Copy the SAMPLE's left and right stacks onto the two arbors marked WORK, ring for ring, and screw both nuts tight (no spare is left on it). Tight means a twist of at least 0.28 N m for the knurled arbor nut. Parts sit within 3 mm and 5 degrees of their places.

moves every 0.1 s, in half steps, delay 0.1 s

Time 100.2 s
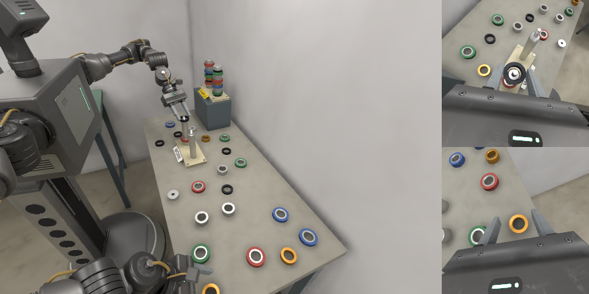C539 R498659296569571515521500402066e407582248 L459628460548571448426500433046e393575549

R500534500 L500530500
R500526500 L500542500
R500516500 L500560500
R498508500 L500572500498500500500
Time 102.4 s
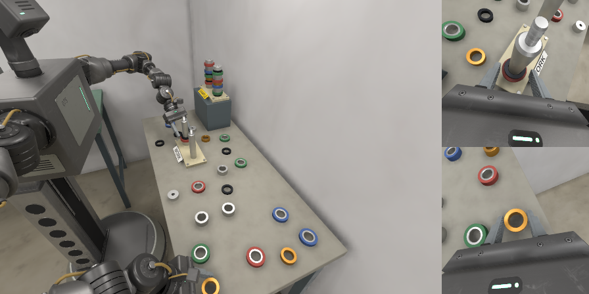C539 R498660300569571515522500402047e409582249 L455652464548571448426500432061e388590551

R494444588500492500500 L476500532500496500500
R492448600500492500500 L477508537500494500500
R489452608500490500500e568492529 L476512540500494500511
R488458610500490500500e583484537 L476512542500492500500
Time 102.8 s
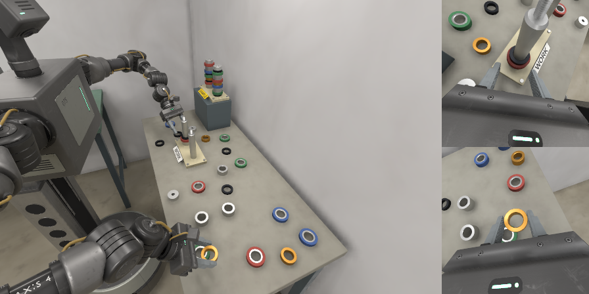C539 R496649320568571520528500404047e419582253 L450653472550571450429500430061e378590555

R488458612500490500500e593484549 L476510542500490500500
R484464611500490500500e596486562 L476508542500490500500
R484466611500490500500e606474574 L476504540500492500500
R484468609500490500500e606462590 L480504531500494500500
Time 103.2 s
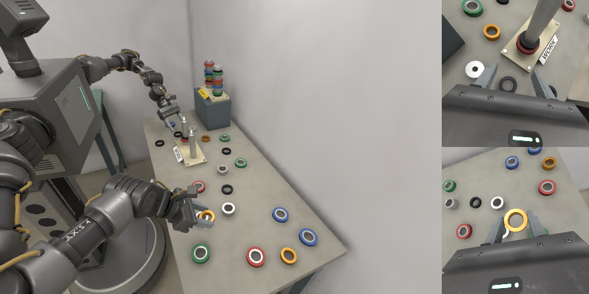C539 R493641344566571525535500406047e439578265 L445655481553571453434500425072e367590558

R482466613500490500500 L488502520500496500500
R480468610500490500500 L494502509
R480468612500490502500 L499500504500498500500
R478470610500490502500e569416647
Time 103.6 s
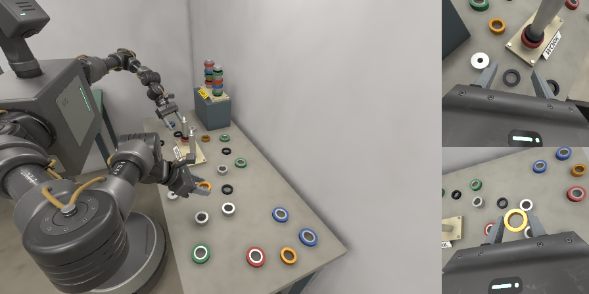C539 R489634368564571530542500409047e460567290 L444655483554571454436500423072e364590558

R476468611500490500500e549398653
R474468609500490500500e528406647
R472470609500490500500e515430639
R471472606500490500500e505448627
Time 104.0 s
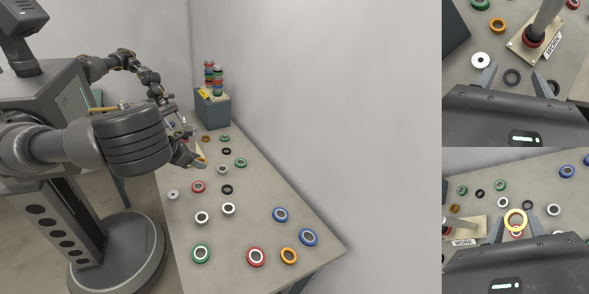C539 R484628392562571534549500413047e468548322 L444655484554571455436500423072e364589558

R470472608500490500500e497458619
R468472608500490500500e490466610
R466474610500490500500e485470605
R464476609502490500500
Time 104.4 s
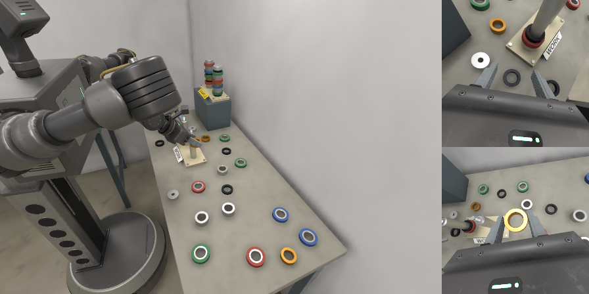C539 R477622415559571538555500416047e466540347 L444655483554571455436500423072e364589558

R462478609502488500500
R463480605500488500500
R460484607500490500500
R458492606502490498500e467498590
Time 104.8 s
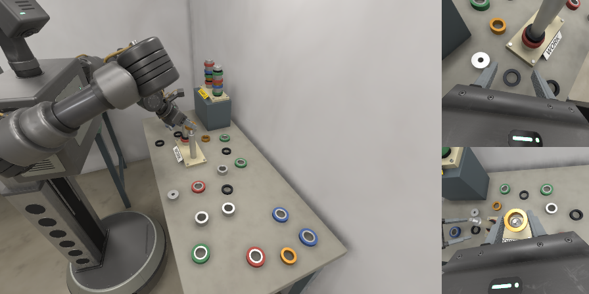C539 R470619436556571542561500421047e462539361 L444655483554571455436500423072e364589558

R456498606502490498500
R458508596500490500500
R463518579500492500500
R477524549502494500500
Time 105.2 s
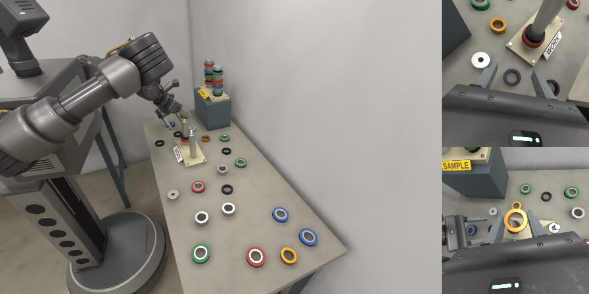C539 R461620458553571546566500425047e456540380 L444655484554571455436500423072e364589558

R490526523
R499528506
R500530500
R498518498
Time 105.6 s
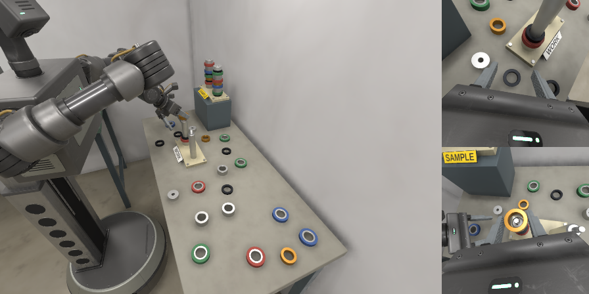C539 R459626463552571548567500426047e454545387 L444655483554571455436500423072e364589558

hold
hold
hold
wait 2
R502504500 L498516500500500500493
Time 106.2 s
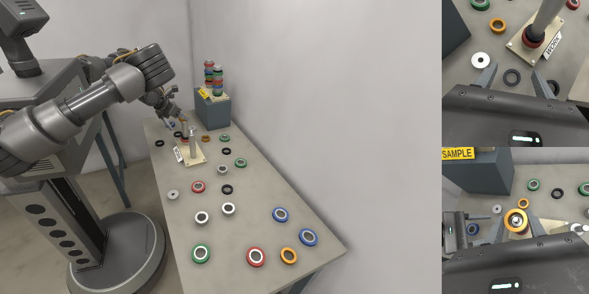C539 R459627462552571548567500426047e455547387 L444655483554571455436500423072e364589558

R502508500 L498532500
R500516500 L498540500
R500520500 L500540498
R500528500 L500534500
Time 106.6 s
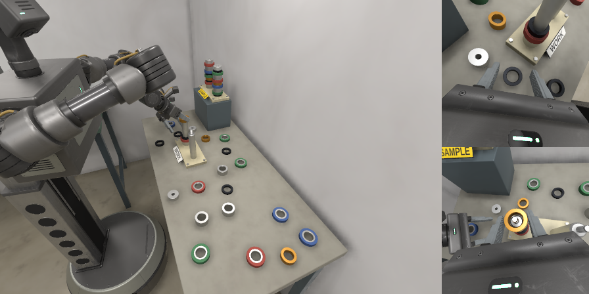C539 R459630463552571548567500426047e455550388 L443662484554571455436500423065e364593558

R500538498 L498524500
R500554498 L498514500
R500564500e503544515 L500508500
R500562500
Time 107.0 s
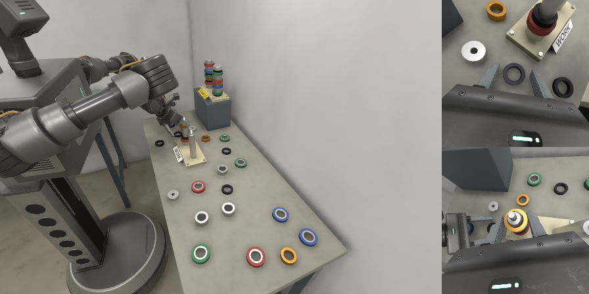C539 R459638463552571548567500426047e456555389 L443666484554571455436500423065e364595557

R500550498 L500502498500500500472
R500536498
R500522500
R500512500
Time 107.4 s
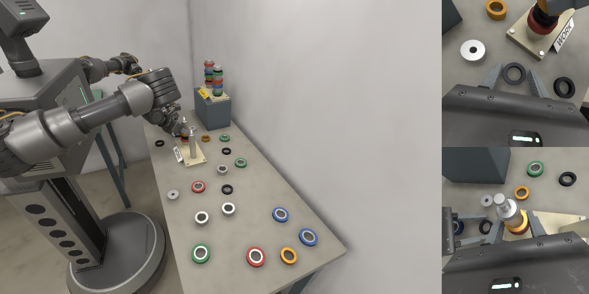C539 R459649463552571548567500426047e457564392 L444667483554571455436500423048e365595557

R500508498500500500514e504516499
R500502498e507516495
hold
R500498500
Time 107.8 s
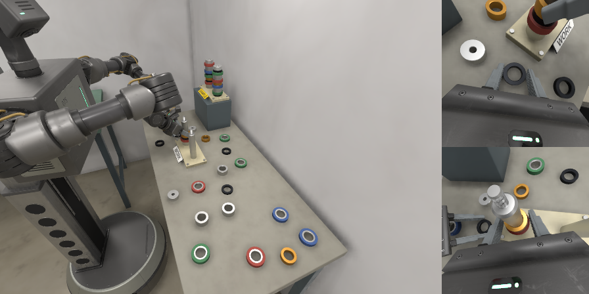C539 R459651462552571548567500426061e458566391 L443667483554571455436500423047e365595557

hold
hold
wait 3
R492496490
R483492481 L500498500
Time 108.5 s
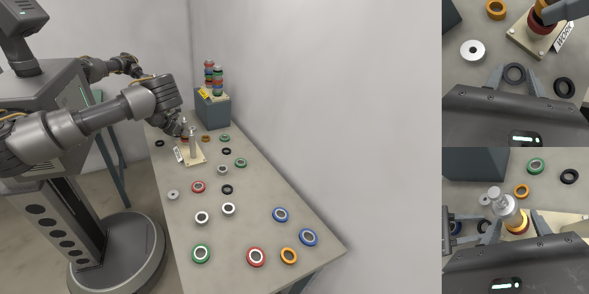C539 R459651463552571548567500426061e458566391 L444667483554571455436500423047e365595557

R478490464 L502488500
R477490447 L508478499
R485494426 L518464499500498500500
R496498408500500500521 L529452499500494500500e520476500
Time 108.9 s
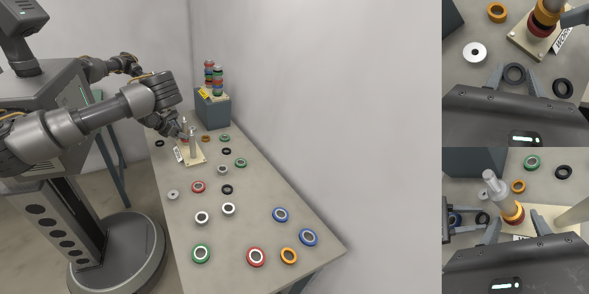C539 R454649453552571548568501426061e459563388 L445664484554571455436500423047e366593557

R511504394e523480453 L543440496500488500500e537470497
R524508389e528478438 L556432492500480500500
R533510388 L563430487500474500500
R536510389498500500500 L562432483502472500500
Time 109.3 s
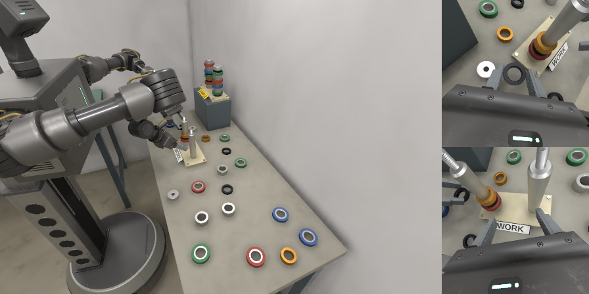C539 R456649434552571548568501426082e463560380 L453653483558570459443500418047e372589557

R538512391 L559432476502472500500
R538512391 L556432470500472500500
R538512391 L550434460500472500500
R538510393 L545436453502470500500
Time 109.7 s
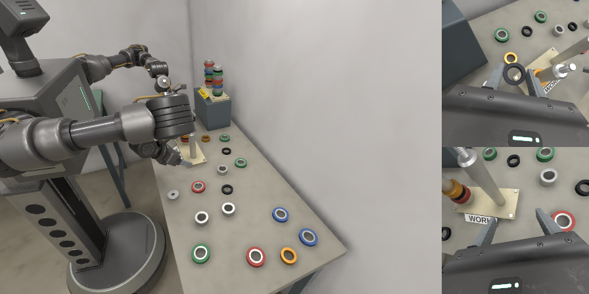C539 R465652408552571547568500426082e474571337 L467637477566571474463499407047e394577548

R538508391 L536440446502470500500
R538508389e421584264 L528444438502470500500e607406402
R536504389e397562294 L517450430500472500500e601388380
R534502390e385538327 L507458426500472500500e585366355
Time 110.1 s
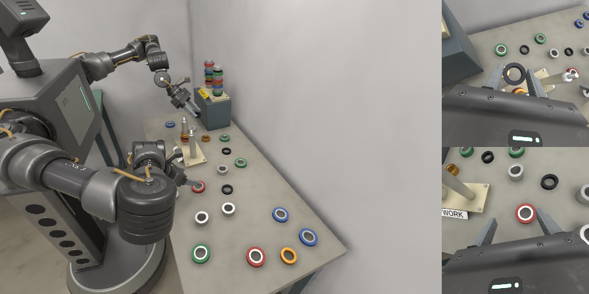C539 R474654385552571547567500426082e460587289 L475624465570571488484500401047e416558529

R532502390e384516357 L500470423502472500500e568358329
R532502392e389500384 L492482419502472502500e545368307
R530502390e391490405 L489494417500470502500e526386291
R526502389e398484423 L484502420500470500500e511424303
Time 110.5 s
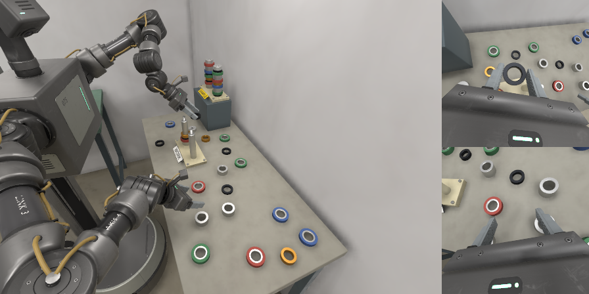C539 R481655361552571547567500426082e436588263 L474619448571571503504500400047e427531489

R524500391e406480438 L485512434500476500500e507468347
R524500392 L488518453500484500500
R522500400 L492524474500490500500
R518500412 L496528489
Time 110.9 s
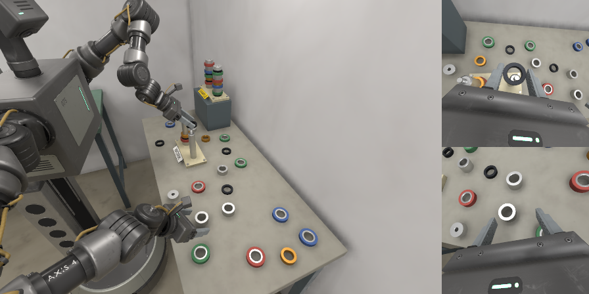C539 R486655337552571548568500426082e417584252 L472621435569570514520500402047e429528464

R514500431 L499528496
R508500457 L498524498
R504500480 L498516500
L500506502
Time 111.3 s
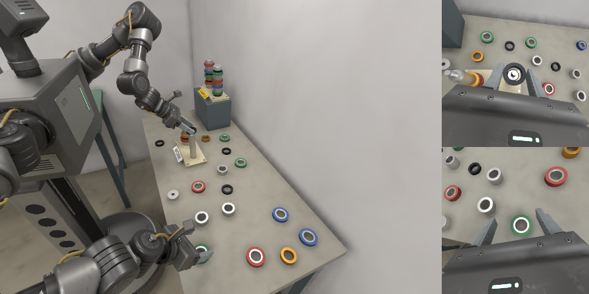C539 R488655324552571548568500426082e411582249 L471627434569571515521500402047e431532461

R500500500 L500500502
hold
R500500500
L500500500500498500500
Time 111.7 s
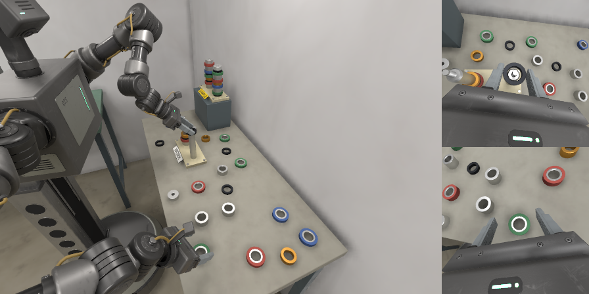C539 R488655324552571548568500426082e411582249 L471627434569571515521500402047e431532461

hold
hold
hold
R500516500500500500493 L500502502
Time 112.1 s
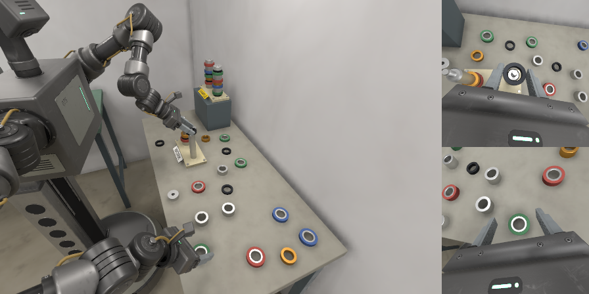C539 R489655324552571548568500426082e411582249 L472627434569571516522500402047e431532461

R500532498 L500506502
R500542498 L500514500
R498542500 L500522500
R498534500 L500532500
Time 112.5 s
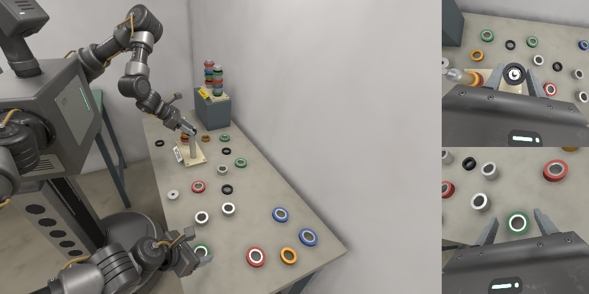C539 R489662324552571548568500426075e413584250 L471630434569571516522500402047e432534460

R500522502 L500544500
R500514502 L500562500
R500506500 L498576500
R500504498 L498584500e524570478
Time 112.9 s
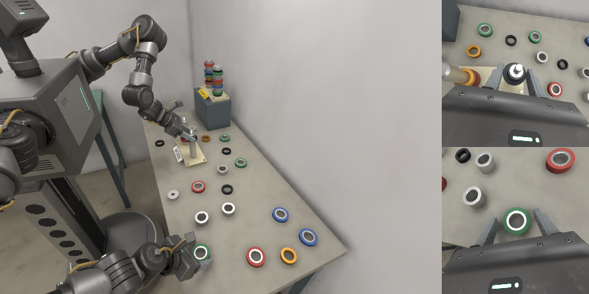C539 R489666324552571548568500426075e415585251 L472641434569571516522500402047e437545457

R500502500500500500472 L500584500e520570477
L500572500
L498558500
R500500500 L498542500
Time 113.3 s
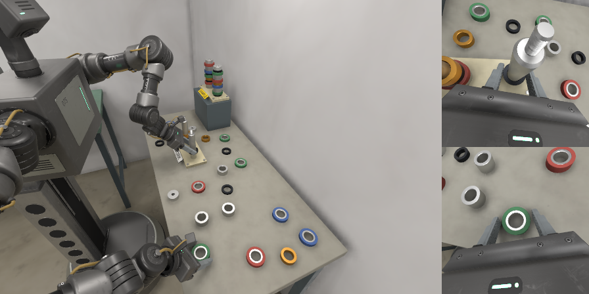C539 R489667324552571548568500426058e415586251 L472657434569571516522500402047e441559453

L500526500e508534512
L500514500e508528524
L500508502498500500514e505522517
hold
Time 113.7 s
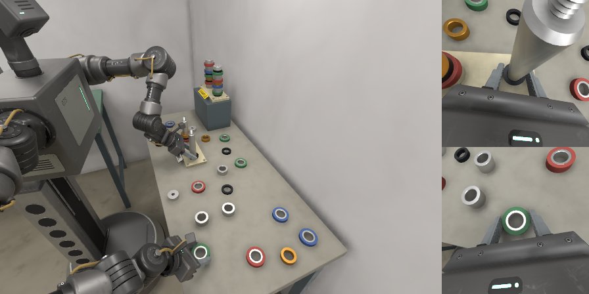C539 R489667324552571548568500426057e415585251 L472663434569571516522500402047e442565455

L498500500
hold
L500498500
hold
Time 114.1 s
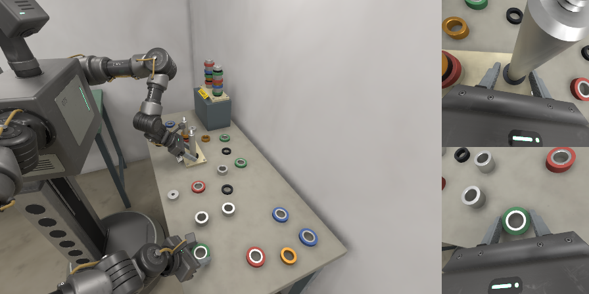C539 R489667324552571548568500426057e415586251 L471663434569571515522500402061e442566456

hold
hold
hold
R499490504 L498488500
R498478510 L496472499500502500500
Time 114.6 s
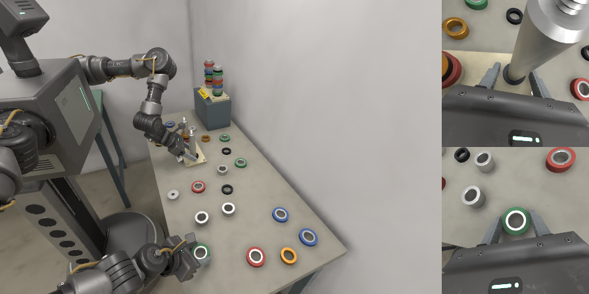C539 R489666324552571548568500426057e415585251 L471662434569571515522500402061e442565456

R496462522 L496452499500504500500
R493452537500498498500 L498438500500508500521
R489444561500494500500 L504426501500516500500
R487440583500490500500 L510422500500522500500
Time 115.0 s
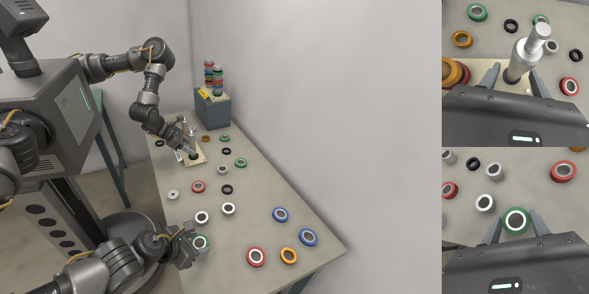C539 R487657332551571549569500428057e416584251 L471649434570571510515500401071e440554462

R487442595500486500500 L518430501500524500500
R484446601500484500500e565494534 L526440501500524500500
R484450601500486500500e574486540 L535452500500522500500
R483452603500486500500 L540460501500522500500
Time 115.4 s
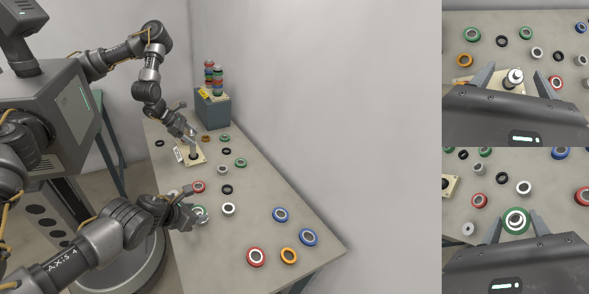C539 R484647350547571553575500434057e425584256 L475637434571571500500500400082e437546474

R483454603500484500500 L547472500498522500500
R483456603500484500500 L553482499498524500500e484514574
R483458605500486500500 L563492499500526500500
R483458603500486500500 L568500496500526500500
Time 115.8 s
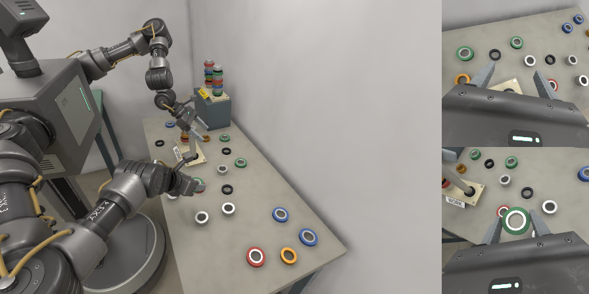C539 R480636375540571558583500444057e447579272 L488632433569571487481500402082e433547494

R483460603500486500500e577462591 L572512495498528500500
R483462605500484500500e568456596 L572520495498530500500
R483462605500484500500 L570528494498530500500
R481464604500486500500 L567534490498530500500
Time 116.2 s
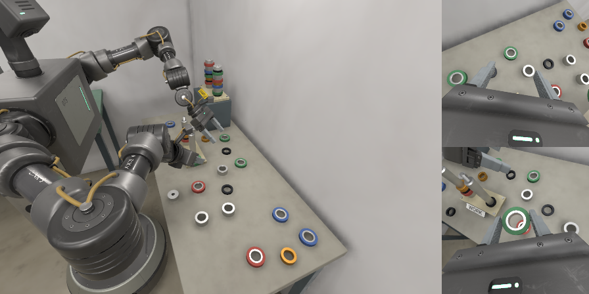C539 R477629394534571562588500452057e459573287 L502634432565571474463500407082e433554501

R481464604502486500500 L565540487500530498500
R481468604502486500500 L561544487500530498500
R483472605500486500500 L557548486500530500500
R481480604500486500500e523476600 L554552483500530500500
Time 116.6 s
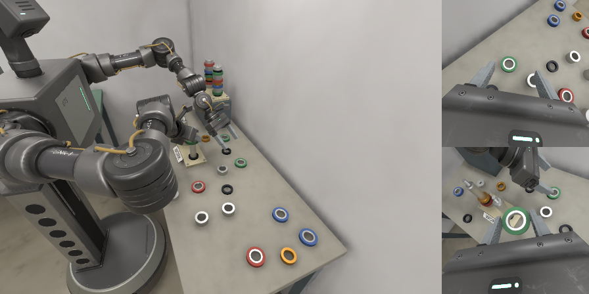C539 R474622417527571565592500462057e469567309 L516643430558571460444500417082e436565500

R482492586500488500500 L548552482498528500500
R488504565502490498500 L540550483498524500500
R493516537 L527538485500518500500
R497524516500498500500 L515524486500510500500
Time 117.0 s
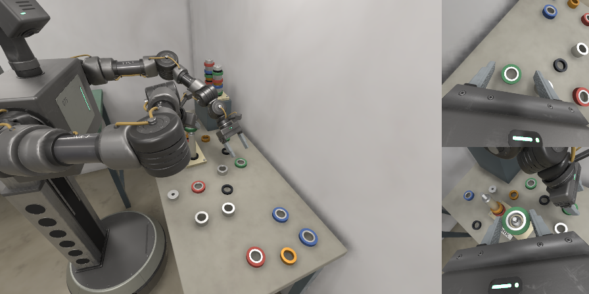C539 R471622435522571567595500469057e473566329 L526654427549570449428500431082e440579490

R497528506 L505512493500504500500
R498528502
R498518502
hold
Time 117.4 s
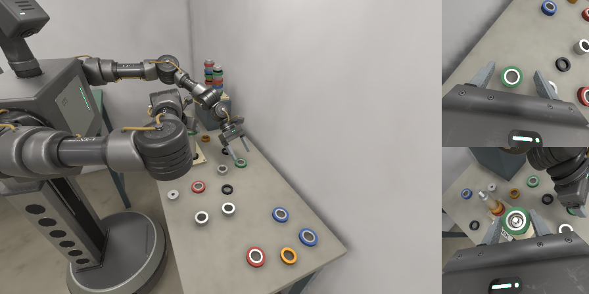C539 R470627435521571567595500470057e473569330 L527655426548571448426500432082e441580488

hold
hold
hold
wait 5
R500504500 L500514500500500500493
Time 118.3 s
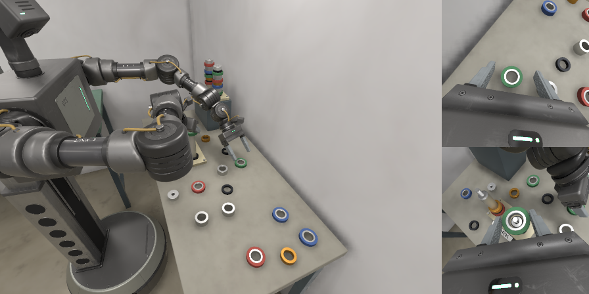C539 R470627435521571567595500470057e474570330 L527655426548571448426500432082e441580488

R500508502 L500530498
R500514502 L500542498
R500522500 L500542500
R500538500 L500534502
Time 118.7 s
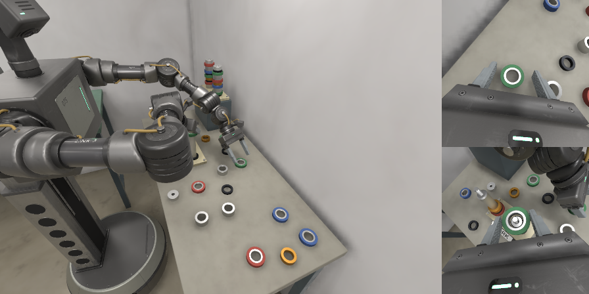C539 R470630436521571567595500470057e474573330 L527662425548571448426500432075e441586486

R500556500 L500524500
R500580500 L500514500
R500596498 L500508500
R500594498e494578491 L500504500
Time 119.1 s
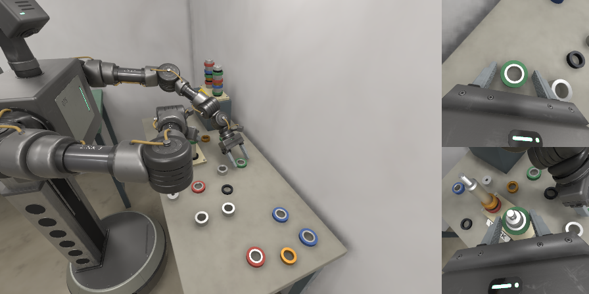C539 R470644436521571567595500470057e474587330 L527666425548570448426500432075e441589485

R500580500e491566492 L500502500500500500472
R500556500e493544495
R500534498 L500500500
R498518498
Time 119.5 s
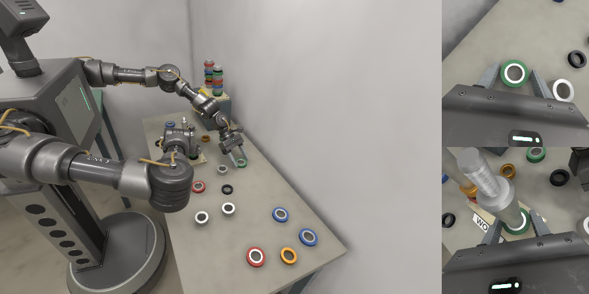C539 R470659436521571567595500470057e472597329 L527667425548570448426500432057e441589485

R500510500500500500514
R500502500
hold
hold
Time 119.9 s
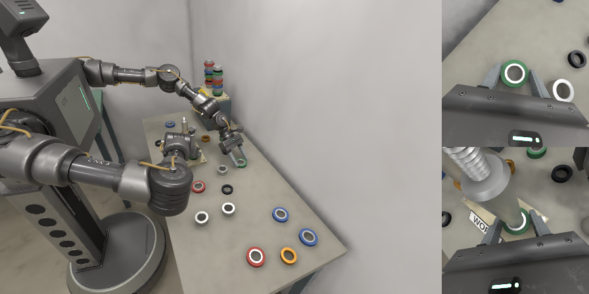C539 R470661436521571567595500470064e472598329 L527667425548570448426500432057e441589485

hold
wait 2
R499492496 L496490501
R498484487 L491478504
R498476479 L484462509
